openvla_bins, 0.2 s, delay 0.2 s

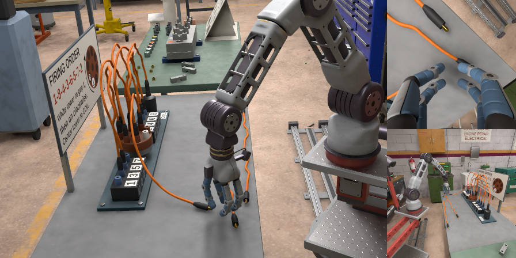R 78 200 1254, 5 90 43, 59 32 -74, 24, tips 19 -20 147, 18 20 147, -18 20 147, -18 -20 146. Base. Camera 773, -8 -90 -43

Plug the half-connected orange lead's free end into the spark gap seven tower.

125 127 130 133 181 153 48 128 128 128 128 128 128 128 128 128 128 128 128 128 128 128
